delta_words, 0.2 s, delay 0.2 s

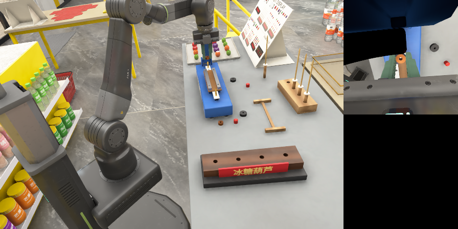R 86 533 1118, 0 100 0, 100 0 2, 19. Base. Camera 664, -9 60 79, 99 15 0

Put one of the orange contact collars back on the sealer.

R down 17 tipaway 0 close 19
